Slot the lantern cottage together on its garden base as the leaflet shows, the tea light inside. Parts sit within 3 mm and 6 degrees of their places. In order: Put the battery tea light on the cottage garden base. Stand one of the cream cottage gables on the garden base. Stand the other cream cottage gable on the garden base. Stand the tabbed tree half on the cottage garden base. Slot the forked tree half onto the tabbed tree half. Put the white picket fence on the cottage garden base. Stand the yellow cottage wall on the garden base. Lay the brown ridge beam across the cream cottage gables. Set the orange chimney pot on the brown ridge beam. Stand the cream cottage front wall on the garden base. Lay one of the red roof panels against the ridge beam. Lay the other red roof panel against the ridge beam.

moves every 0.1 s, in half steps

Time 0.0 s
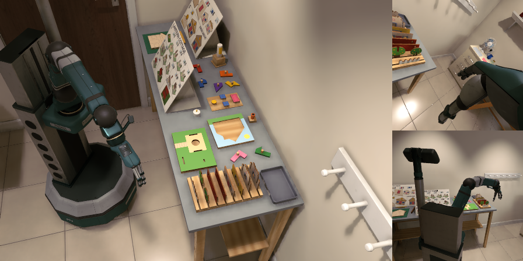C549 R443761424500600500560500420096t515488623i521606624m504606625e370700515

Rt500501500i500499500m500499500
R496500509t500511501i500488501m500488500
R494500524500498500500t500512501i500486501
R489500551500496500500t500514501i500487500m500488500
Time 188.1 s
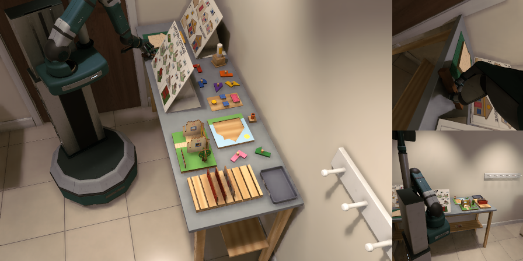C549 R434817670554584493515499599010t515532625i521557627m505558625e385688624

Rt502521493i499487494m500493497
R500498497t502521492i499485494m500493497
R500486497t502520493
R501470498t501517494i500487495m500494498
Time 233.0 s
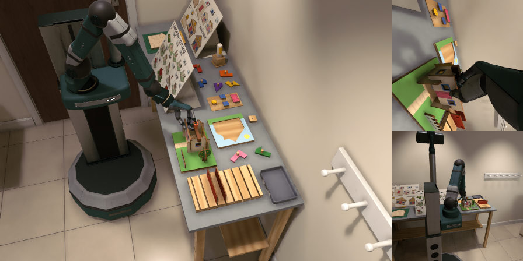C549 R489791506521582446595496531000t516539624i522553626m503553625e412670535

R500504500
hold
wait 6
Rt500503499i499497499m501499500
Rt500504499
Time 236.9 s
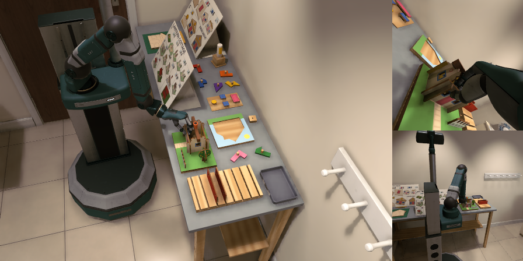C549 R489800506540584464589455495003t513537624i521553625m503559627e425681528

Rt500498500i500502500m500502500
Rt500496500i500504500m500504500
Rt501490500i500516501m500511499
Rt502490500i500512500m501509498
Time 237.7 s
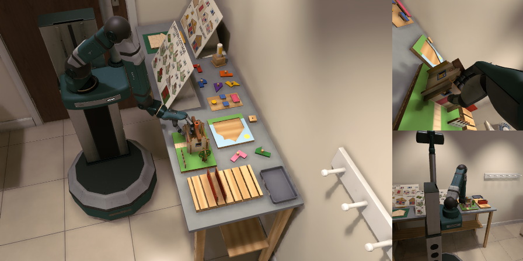C549 R489801505540584464589455495025t515527625i521566625m504567625e425681528

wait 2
R500492500
R500476500
R495462502498498506500
R485454505495496513500
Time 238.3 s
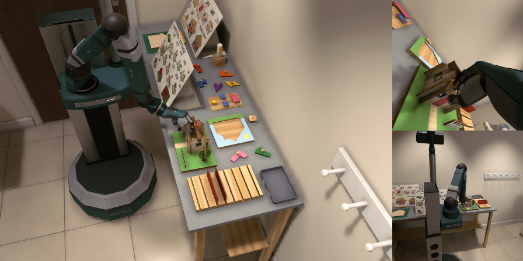C549 R489796505539584464590456496025t515527625i521566625m504567625e421678530

R473460509491492522500
R463474512490488531500
R461486513490486532500
R461490511490484532500
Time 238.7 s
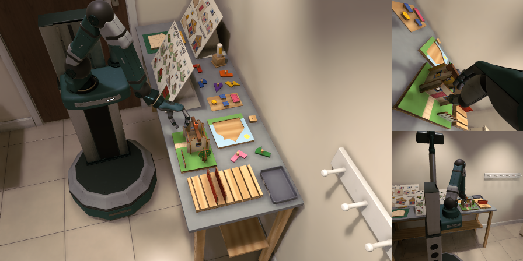C549 R482791508526588460596474505025t515527625i521567625m504567625e409668535

R461490511489484534500
R459490512491482535500
R461492511491482533500
R469494509493482534500
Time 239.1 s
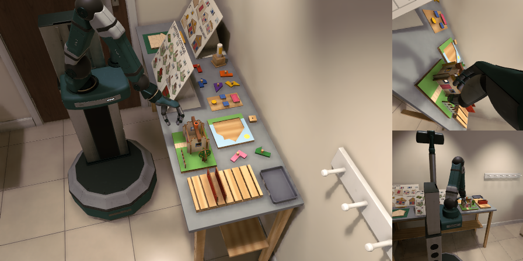C549 R473789510510589456598498519025t515527625i521567625m504567625e400663538

R476496506494480532500
R483496504494478532500
R489498502494478532500
R489500500497478531500
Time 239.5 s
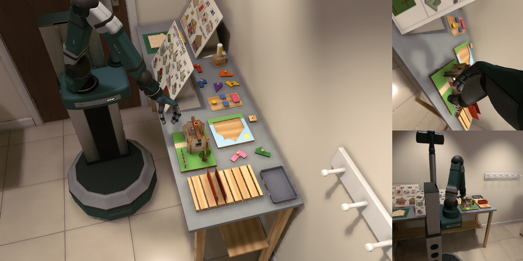C549 R468788511497588452592522533025t515527625i521567625m504567625e397662539

R489500500497478531500
R491500501497476529500
R491500501499476530500
R491500501499476530500
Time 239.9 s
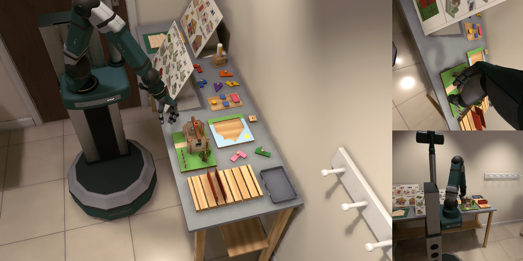C549 R466788511487585449578541547025t515527625i521567625m504567625e399663539

R491500501501474530500
R489500500502474529500
R490502498504474527500
R490502498504476527500
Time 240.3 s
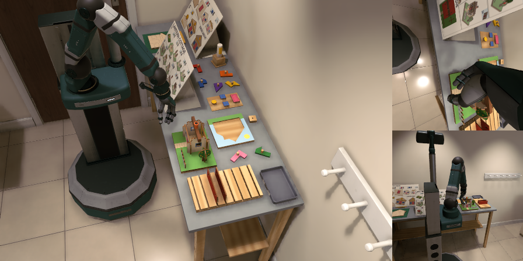C549 R464788511479582447558554561025t515527625i521567625m504567625e403665538

R489500500506474528500
R489500500506474528500
R490500498507474526500
R490502498510474525500
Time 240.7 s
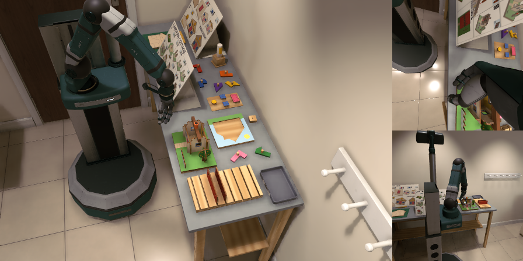C549 R461788511474580446534560572025t515527625i521567625m504567625e408667536

R493504497511474526500
R500508494511474526500
R508512490513476527500
R515518489514476525500
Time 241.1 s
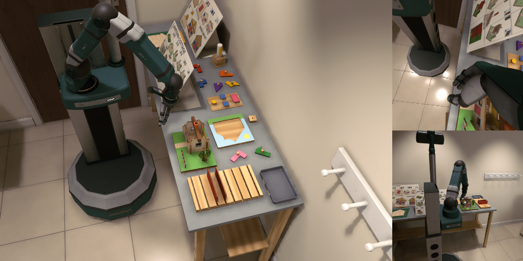C549 R461790509469579447508558581025t515527625i521567625m504567625e416673533

R518520486516476525500
R520522486518476524500
R520522486518478524500
R520520488517478522500
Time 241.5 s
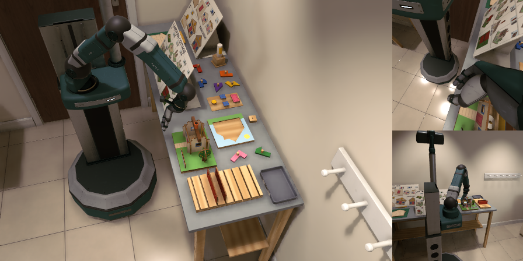C549 R464794506463579451484546587025t515527625i521567625m504567625e427683529

R517518489517482517500
R514514491514486514500
R509510493511490511500
R506506496508492507500
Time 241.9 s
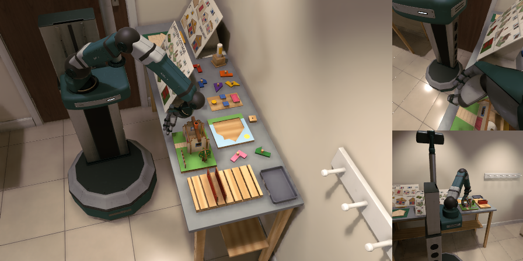C549 R467797504460580456470534589025t515527625i521567625m504567625e434692526

R503504499
hold
hold
hold
Rt500499500i500502500m500499499
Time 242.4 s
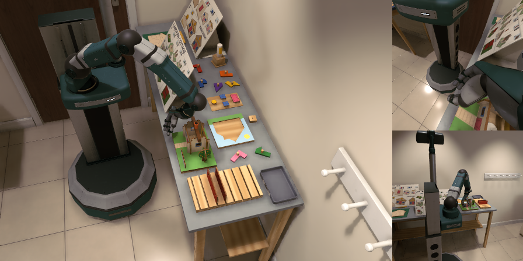C549 R468797504459580456468532589025t515527625i521567625m504567625e435694525

Rt500491501i499512502m500491494
Rt500477502i497525502m500481478
Rt500469500i495531499m501480463
Rt500471497i495525496m503490462
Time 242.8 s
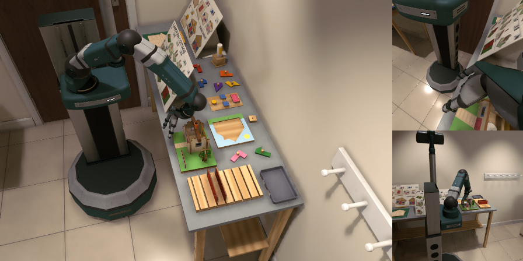C549 R468797504459580456468532589055t515500626i517597627m506545593e435694525

Rm502497476
Rm500498491
Ri500503499m500499495
hold
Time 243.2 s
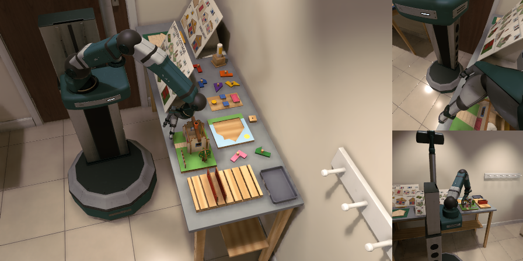C549 R468797504459580456468532589070t515488623i515604624m506544576e435694525

Rm500500497 B501500500
B505500500
R500500500 B511500499
B518500498
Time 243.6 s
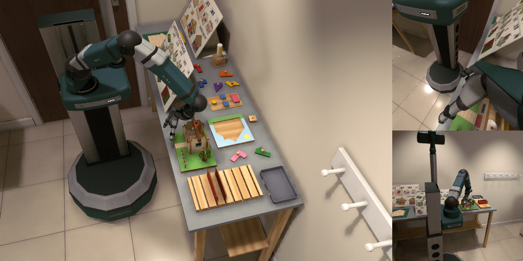C549 R469797501459580456468532589071t515488623i515606624m506544574e436693524

B524500498
B529500498
B535500497
B540500496
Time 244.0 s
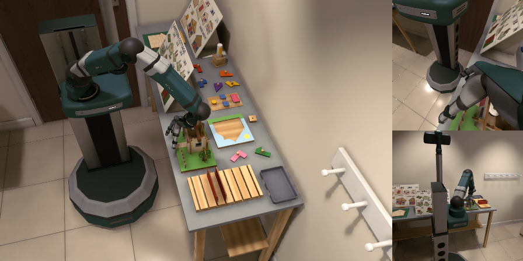C549 R472797488459580456468532589071t515488623i515606624m506544574e439694512

B546500496
B551500496
B555500496
B559500495
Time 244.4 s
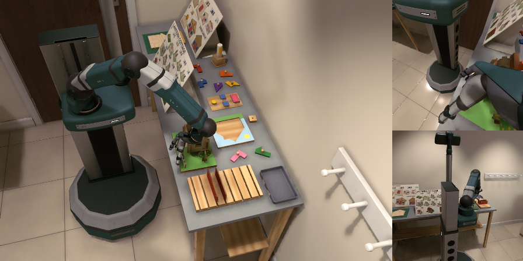C549 R477797466459580457469532590071t515488623i515606624m506544574e444694492

B563500495
B567500495
B569499494
B572499494
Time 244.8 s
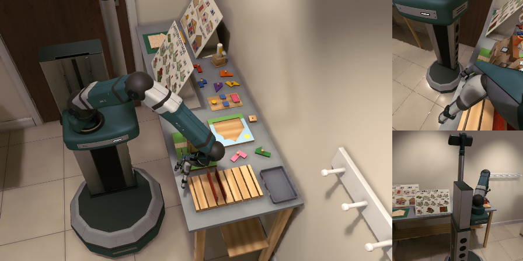C549 R484797438458580458471532590071t515488623i515606624m506544574e451694464

B574499495
B576500497
B577500495
B577500495
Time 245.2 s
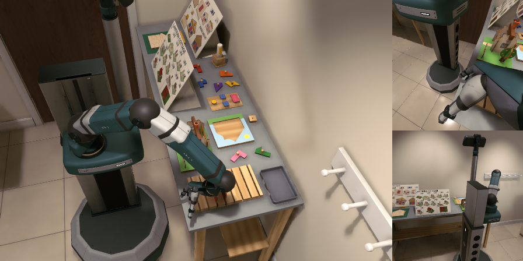C549 R491797406457580458472532590071t515488623i515606624m506544574e459694433

B577499493
B578499494
B577499495
B575500496
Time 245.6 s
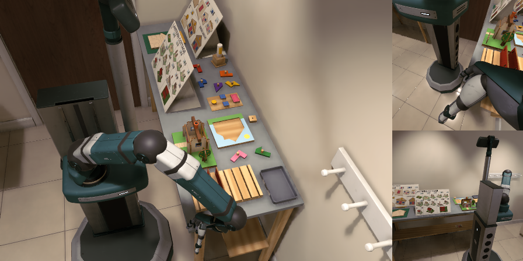C549 R498797373457580459474532591071t515488623i515606624m506544574e466694400

B573500495
B571500495
B568500494
B565500495
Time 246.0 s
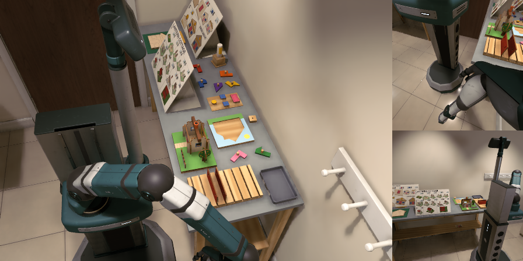C549 R504798343456580460475532591071t515488623i515606624m506544574e472694371

B561500495
B558500495
B553500495
B548500496
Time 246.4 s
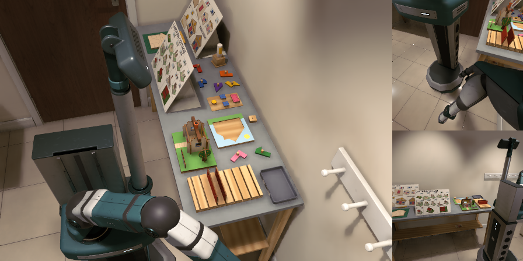C549 R508797319455580460476532592071t515488623i515606624m506544574e477694346

B543500497
B538500497
B532500497
B526500498
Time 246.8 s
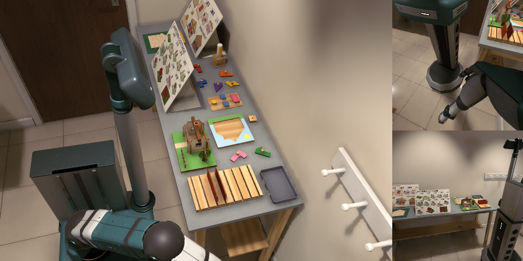C549 R510798303455580461477532592071t515488623i515606624m506544574e480694330

B520500498
B515500499
B509500500
hold
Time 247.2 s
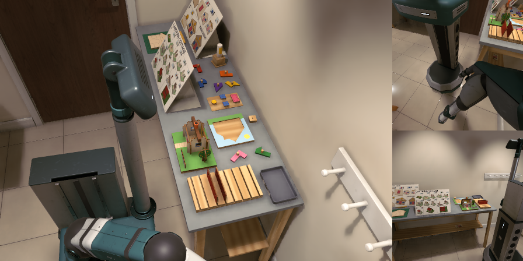C549 R511798298455580461477532592071t515488623i515606624m506544574e481694323

B500500506
B499500514
B500500523
R501500502 B500500531
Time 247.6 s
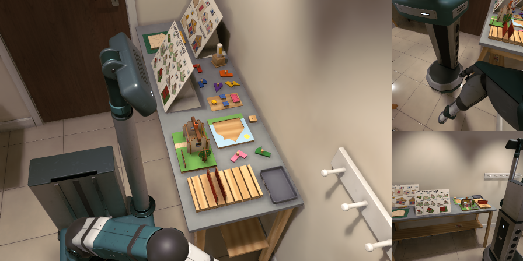C549 R514797302457580459473532591071t515488623i515606624m506544574e483694325

B500500538
B500500546
B500500552
B500500559
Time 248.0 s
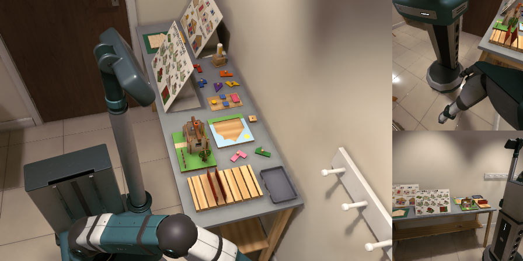C549 R522797317463580453461532586071t515488623i515606624m506544574e488694334

B500500564
B500500569
B500500574
R499500502 B500500578
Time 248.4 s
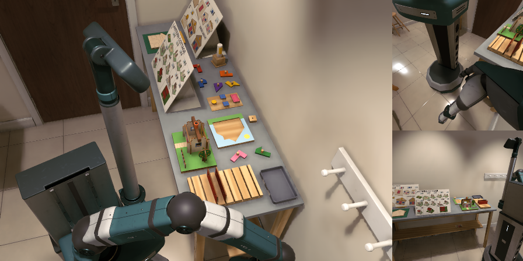C549 R531797340473580447444532576071t515488623i515606624m506544574e493694349

B500500582
B500500585
B500500587
B500500588
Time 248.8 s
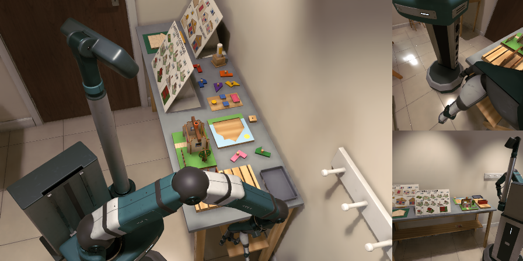C549 R534798369487580442427532560071t515488623i515606624m506544574e495694368

B499500587
R500500500 B499500587
B500500586
B500500584
